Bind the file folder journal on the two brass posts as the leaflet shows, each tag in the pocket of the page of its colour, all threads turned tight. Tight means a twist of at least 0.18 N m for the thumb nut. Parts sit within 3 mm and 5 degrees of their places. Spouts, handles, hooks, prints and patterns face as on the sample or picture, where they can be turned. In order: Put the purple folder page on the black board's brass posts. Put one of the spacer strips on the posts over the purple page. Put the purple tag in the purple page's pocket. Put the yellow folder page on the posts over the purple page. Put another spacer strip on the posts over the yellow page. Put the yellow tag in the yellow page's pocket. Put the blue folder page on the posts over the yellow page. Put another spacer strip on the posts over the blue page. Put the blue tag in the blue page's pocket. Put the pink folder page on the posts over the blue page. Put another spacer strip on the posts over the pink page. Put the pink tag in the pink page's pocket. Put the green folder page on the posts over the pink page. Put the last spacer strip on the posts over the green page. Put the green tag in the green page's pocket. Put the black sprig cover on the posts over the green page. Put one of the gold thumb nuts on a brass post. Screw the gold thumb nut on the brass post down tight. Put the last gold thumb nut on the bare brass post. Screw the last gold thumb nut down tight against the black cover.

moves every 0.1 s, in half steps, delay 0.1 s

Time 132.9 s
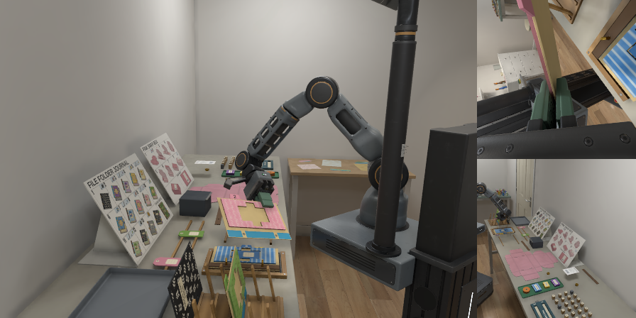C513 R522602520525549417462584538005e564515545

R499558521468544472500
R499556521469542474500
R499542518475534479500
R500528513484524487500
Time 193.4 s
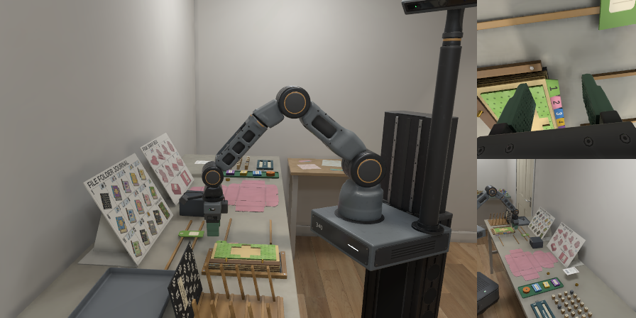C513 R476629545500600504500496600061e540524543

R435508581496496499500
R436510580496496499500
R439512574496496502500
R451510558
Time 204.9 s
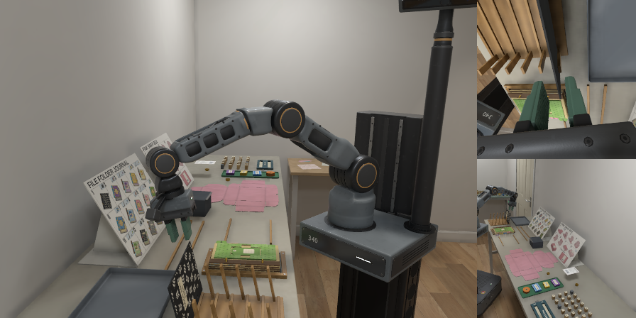C513 R466601464521598498402521507024e529529500

R515546502
R513550502501500502500
R510548501
R509540499
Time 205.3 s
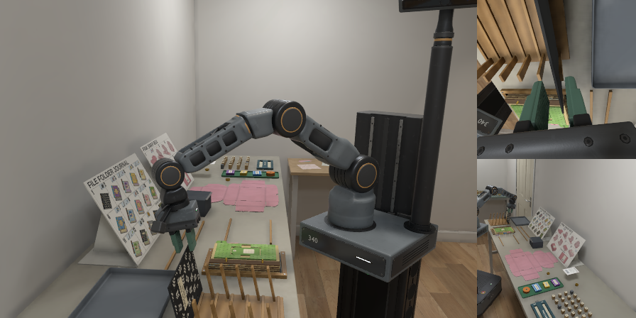C513 R469611465520598499402520507024e529530499

R506522499
R502506499
R500500500
R500500500500500500476
hold
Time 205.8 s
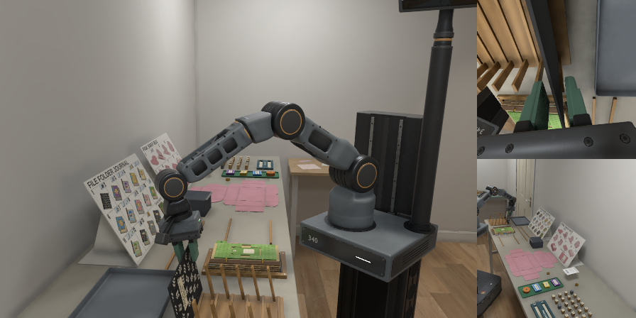C513 R470615465520598499402520507024e529531499

hold
hold
hold
hold
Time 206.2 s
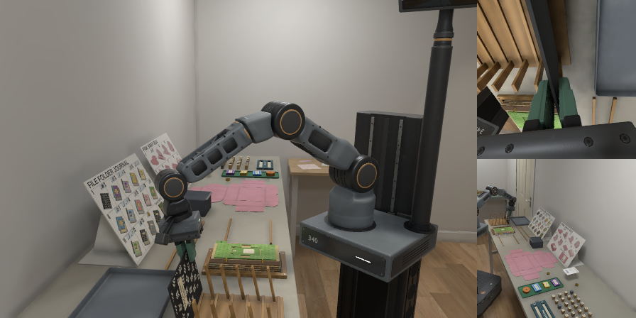C513 R470615465520598499402520507003e529531499

hold
hold
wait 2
R498480501
R496458505
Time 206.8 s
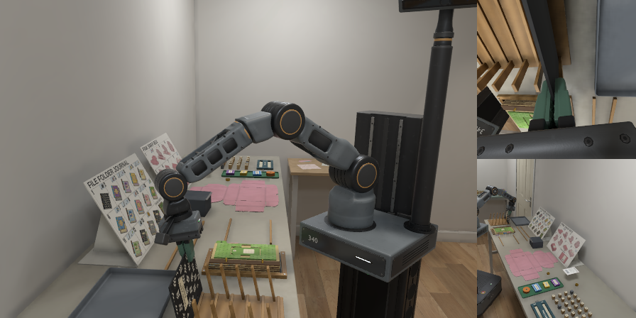C513 R469614465520598499402520507002e529530499

R494434520
R491420539
R487412555
R489414563497502499500
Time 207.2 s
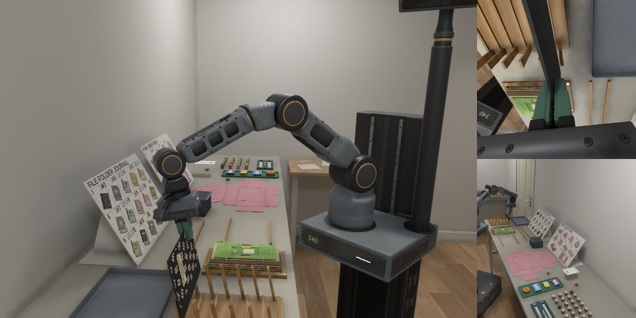C513 R468598472520598499402520507002e532523504

R499420571495508496500
R514436576489514490500
R538474570480528482500
R560514564470540474500
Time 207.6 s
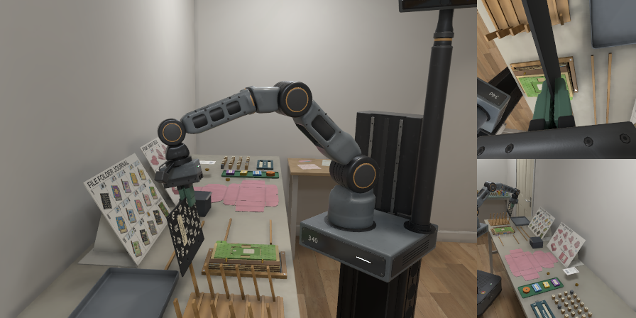C513 R471585487526596488405528516002e537515514

R573536554467546469500
R574544548465548470500
R573546547465546470500
R571546548465546470500
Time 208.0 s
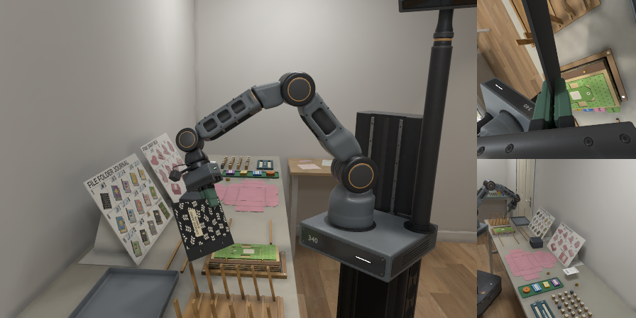C513 R486594499535581454424554536002e541510525

R569544547465546470500
R569544547465546470500
R569544547467546469500
R567542548467546469500
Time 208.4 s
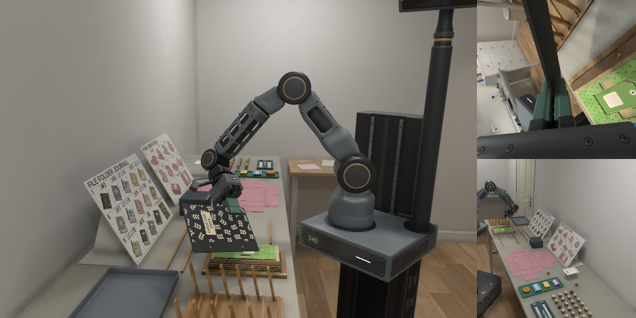C513 R501604509529557424452578540002e541511537

R566542551465546470500
R565542552465546470500
R564542550466544472500
R559540546469542472500
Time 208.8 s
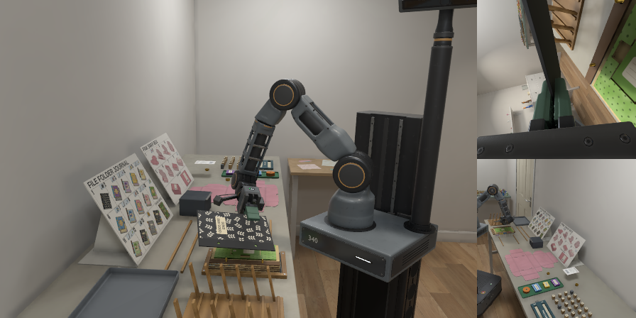C513 R515613520509530405484595529002e538519554

R546532537475534478500
R533522527483522484500
R516512514491510494500
hold
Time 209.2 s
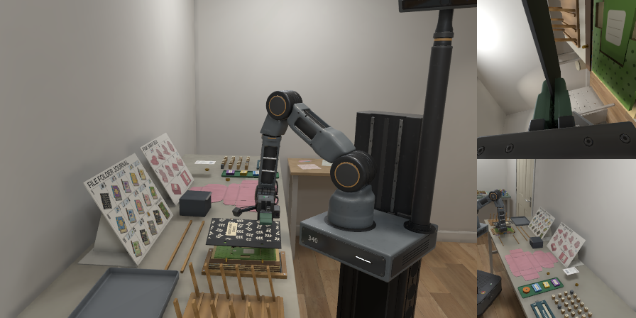C513 R522618527494517402501599517002e538527566

R499500498500500500500
hold
R500502500
R501514502
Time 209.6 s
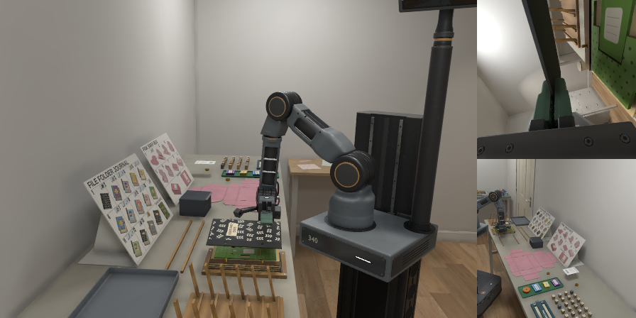C513 R522619526494517402501599517002e538527566

R499526503
R500538504
R500544504
R501538502
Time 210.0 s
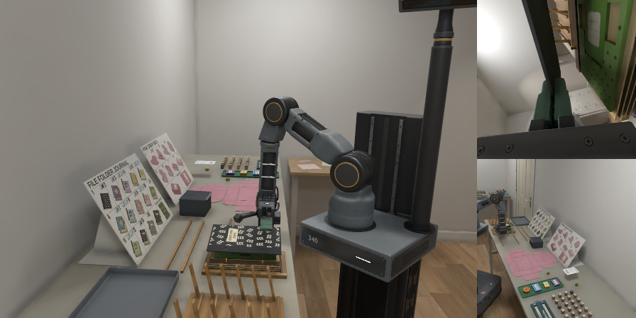C513 R522626527494516402501599516002e535534569

R500526500500498500500
R500520500
R500518500
hold
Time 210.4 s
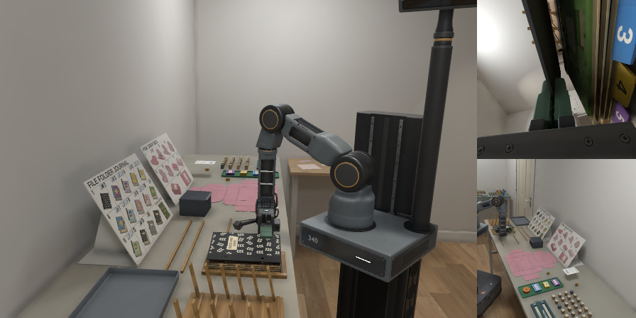C513 R522631527495516401501599516002e533539571

R500504500
R500500500
hold
hold
R500500500503500501500
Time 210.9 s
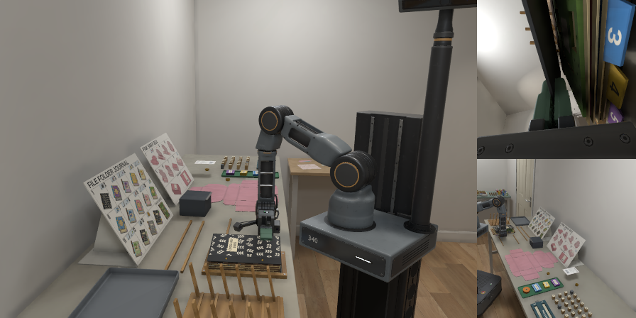C513 R522632527495517402501599516002e533539571

R500500500506500501500
hold
hold
hold
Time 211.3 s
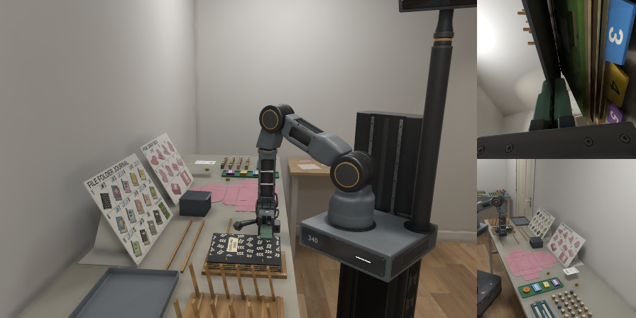C513 R522632527495519402500598519002e533538571

R499498498500500500521
hold
R500500500
hold
hold
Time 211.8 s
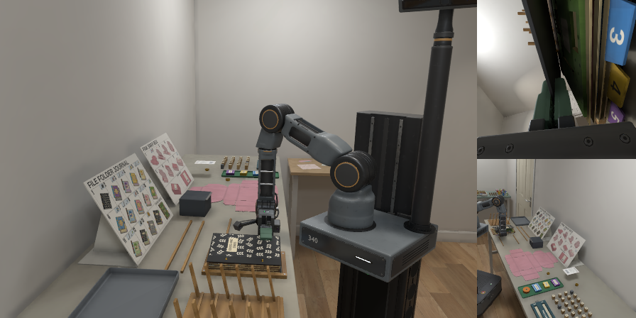C513 R522632527494519402500598519010e533538570

hold
hold
hold
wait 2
R502498518
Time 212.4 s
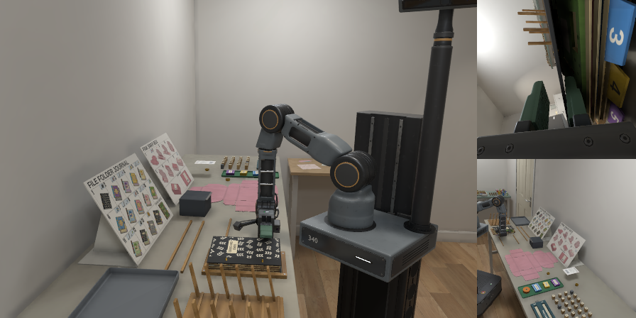C513 R522632527495519402500598519023e533538570

R501494537500500500513
R498482546502496503500
R487474541507486507500
R465478505515470517500
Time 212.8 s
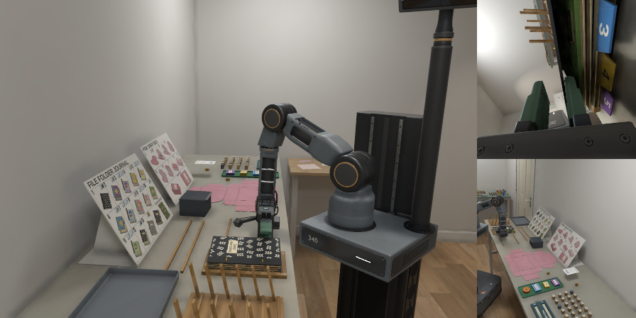C513 R522629535496520402498598520031e537535573

R445486468521456527500
R434492446524448532500
R434494446524448532500
R434494449526448531500
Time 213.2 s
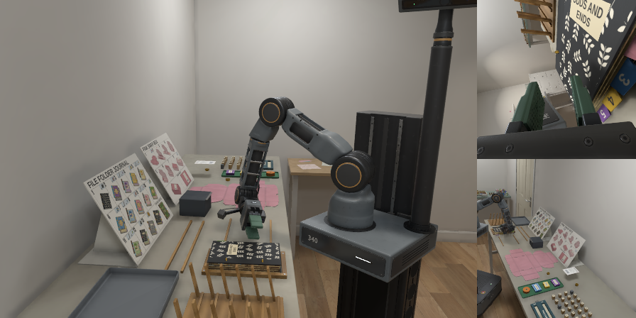C513 R510626528522537410471591530036e529530555

R430492451527448533500
R429494450525448534500
R430494451524450532500
R429494452526450531500
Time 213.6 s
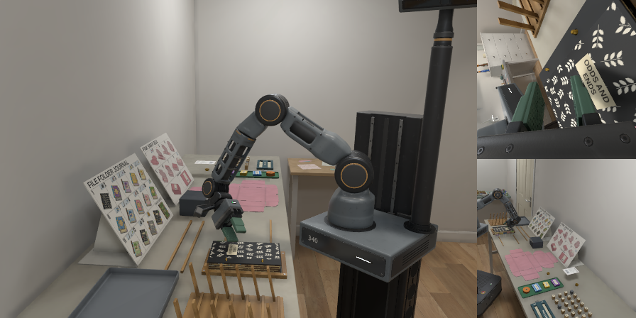C513 R495625517542560432439574528036e525528539

R427492453526448531500
R426494452524448532500
R424494453524448532500
R425492454524450532500
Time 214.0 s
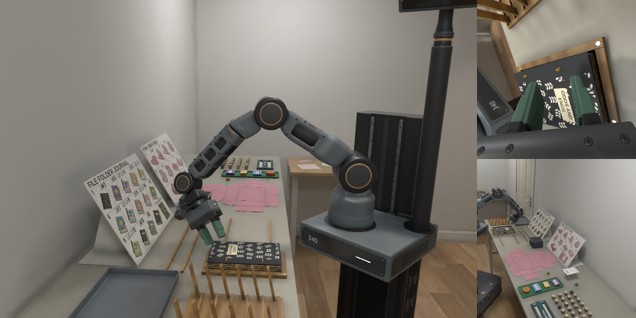C513 R480623507546581463416553512036e523530525

R428492455523452530500
R443494465520462525500
R460496477513474518500
R480498491505486509500
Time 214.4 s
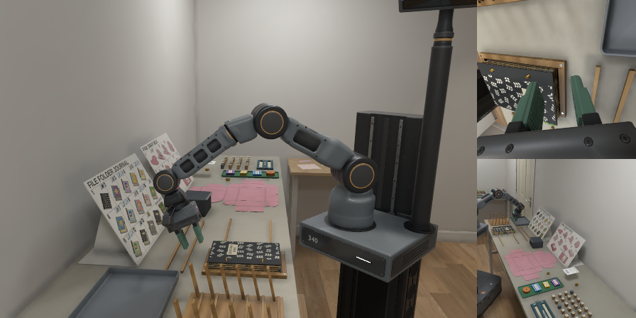C513 R466621498536593490407535490036e521534515

R493500497502496503500
R500500500
hold
hold
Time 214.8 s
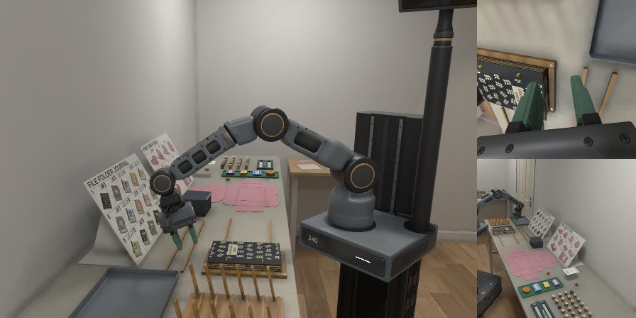C513 R465621497534594493406533487036e521535515

hold
hold
R501500502
hold
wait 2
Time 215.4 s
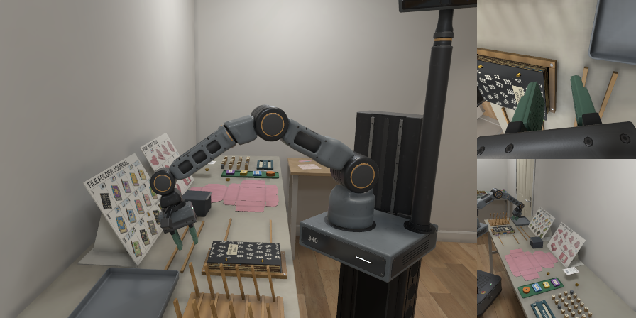C513 R465621497534594493406533487036e521534515

B497500501
B488500504
B475500508
B461500510
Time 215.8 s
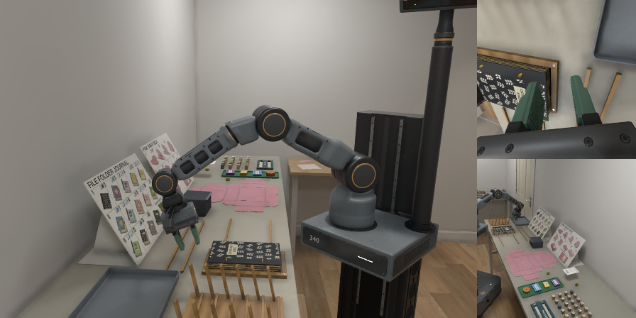C513 R469622498534594494407533485036e526534517

B451500511
B443500515
B439499519
R500500500 B437499521
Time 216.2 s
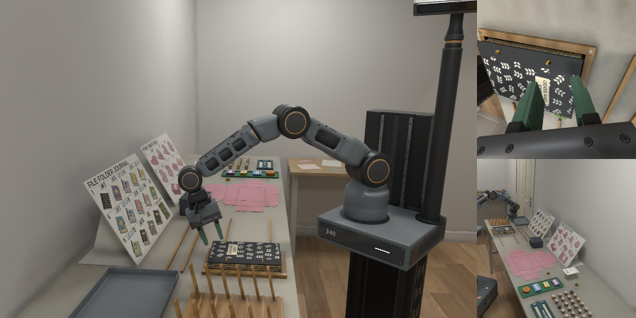C513 R488621508534594495407533481036e543534530

B439499520
B443500517
B451500516
B461500514
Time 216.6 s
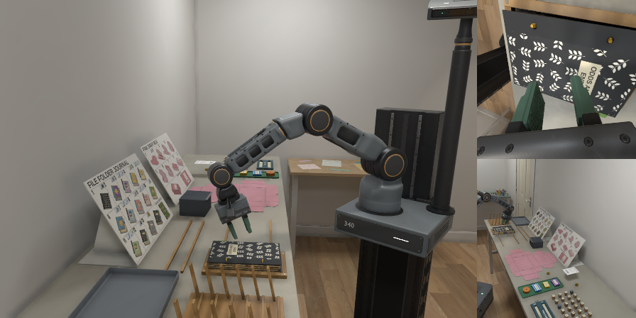C513 R505621518534594497408533477036e558535541

B474500511
B487500505
B493500497
B488500486
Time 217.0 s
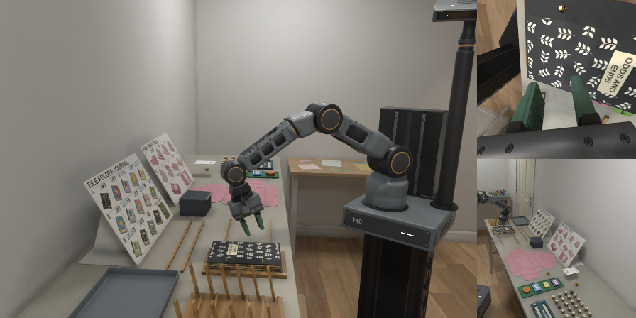C513 R513622523534594498409533475036e567534548

B476501470
R501496506 B464502454
R501498506 B455503442
B448503435
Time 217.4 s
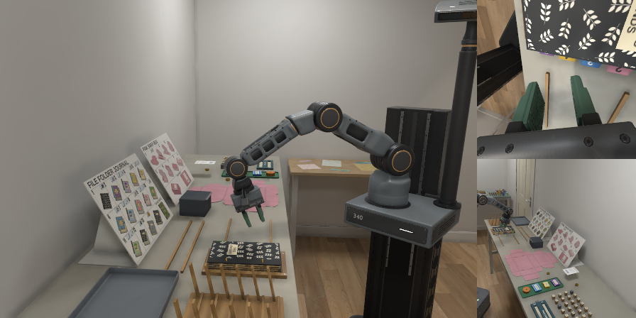C513 R516621550534594494407533486036e573535568

R501500502 B443504429
B441504425
B440505424
B443504429
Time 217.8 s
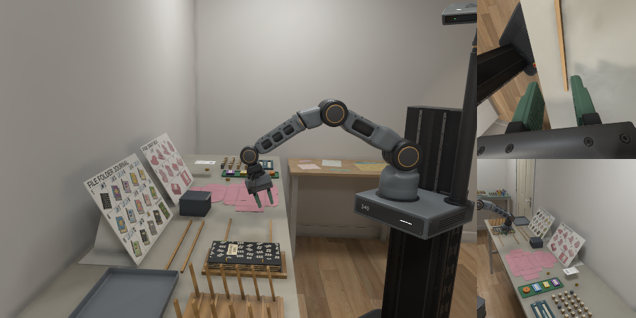C513 R531622595532594486406533507036e590535601

B448504437
B456503447
B465502458
R500500497 B476501473
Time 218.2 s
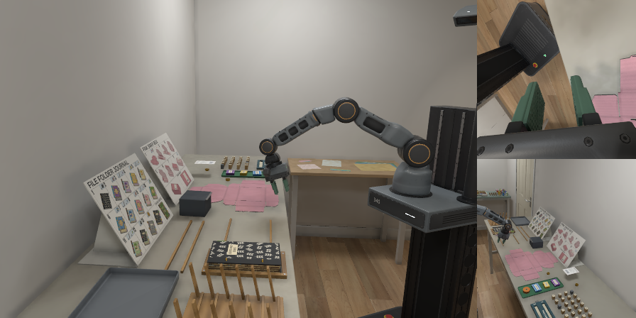C513 R549621628529594481408533523036e608535623

B487501486
R496500495 B499501493
B509501489
B518500477
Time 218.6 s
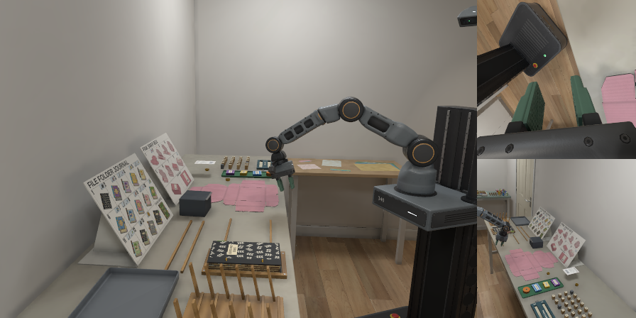C513 R551621632528594480409532525036e610535625

R500502503 B527500463
B536499452
B543498444
R497500501 B549497436
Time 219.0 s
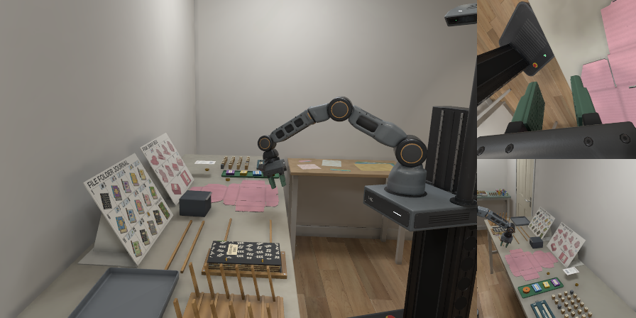C513 R540621645526594477413533536036e598534632

B555497430
R499500502 B560496425
R499502502 B564495420
B567494416
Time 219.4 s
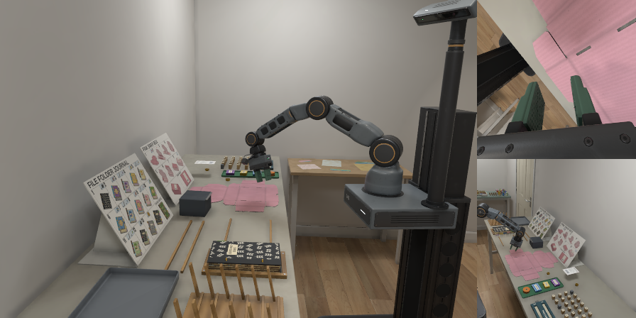C513 R526621671520594472422532554036e579535646

B567494418
B566494420
B565495423
B562495426
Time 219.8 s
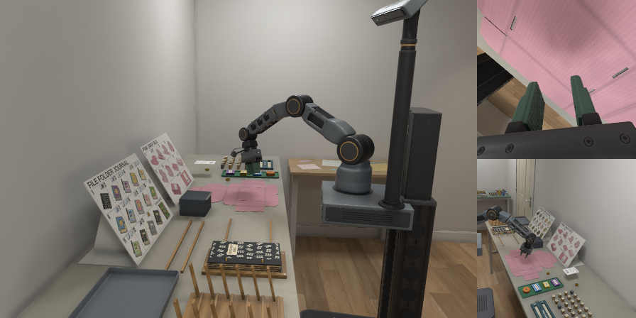C513 R516621704513594468438533571036e562535666

B558495431
B553496437
B547497448
R500498498 B539497456
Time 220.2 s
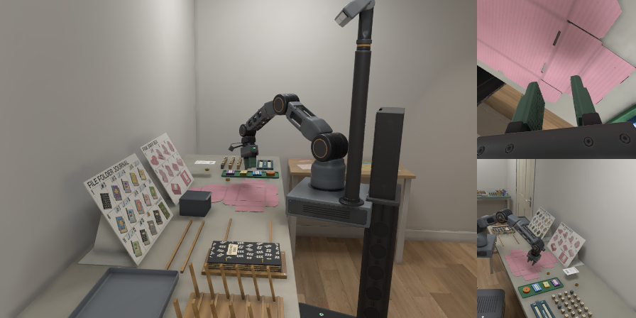C513 R514622731507594466453533582036e552535685

B531498463
B523498474
R500500498 B514499486
R497500497
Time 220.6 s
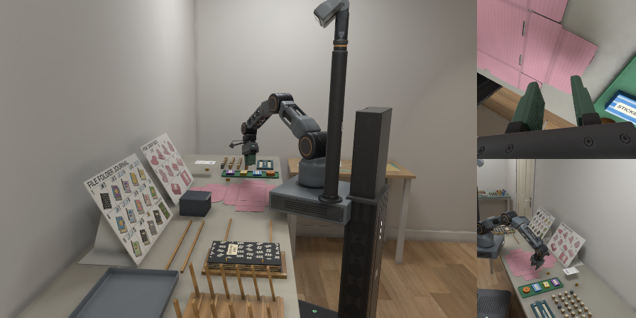C513 R514622743504594466460533586036e548535694

hold
hold
hold
hold
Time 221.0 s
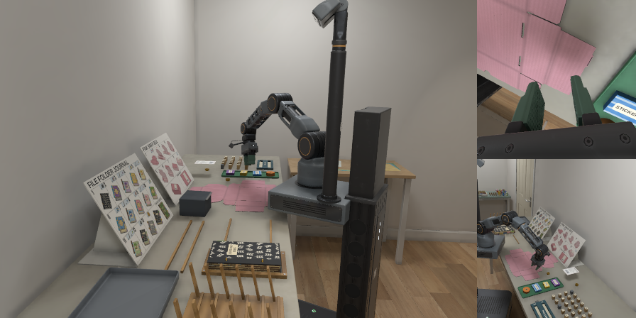C513 R514622742504594466460533586036e548535694

hold
hold
hold
hold
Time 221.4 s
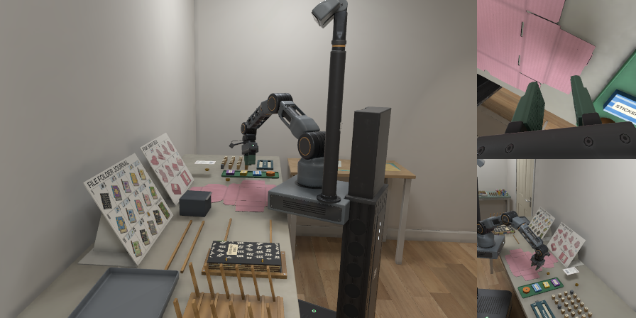C513 R514621743504594466460533586036e548535694

R498500500500498500500 B500500500
R482506502505490503500
R462514505512480505500
R433524511520466507500
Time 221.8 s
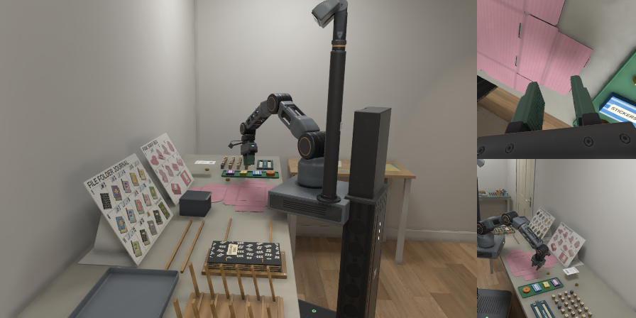C513 R510623743504595470453528584036e546536693

R413532516527456510500
R401536517530450513500
R405534516530450513500
R423526513525460510500
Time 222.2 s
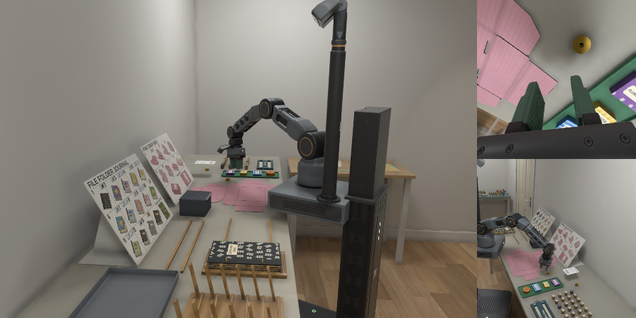C513 R491630746503600491425508566036e536542691

R445518510518472508500
R473508507509486504500
hold
R500500500
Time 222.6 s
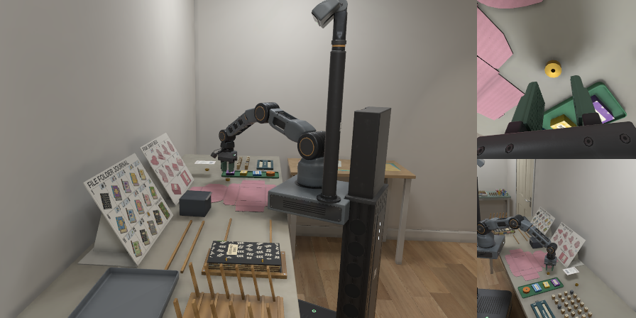C513 R484632748501600500417501556036e533545690

hold
R500502500
R500512498
R500526494
R502542491
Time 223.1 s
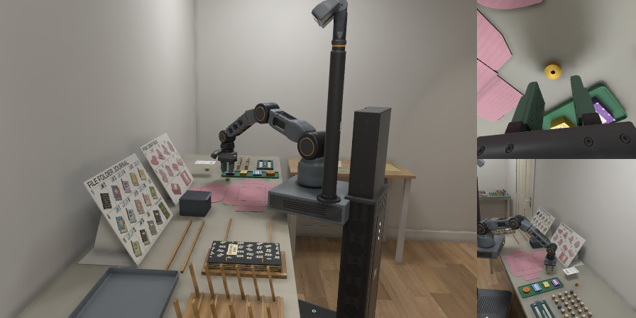C513 R484635747500600500417500556036e532546690

R502550491500500502500
R501546496
R500532498
R500516500
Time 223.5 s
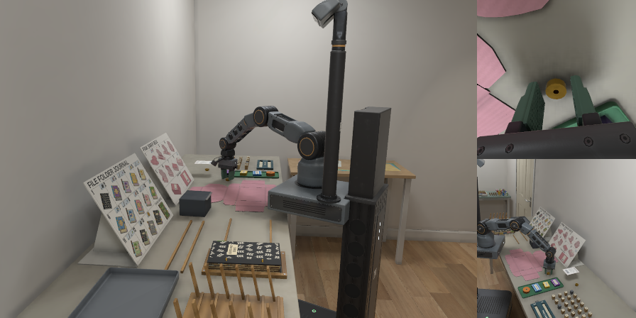C513 R484644746500600500417500556036e531551691

hold
hold
R500500500500500500480
hold
hold
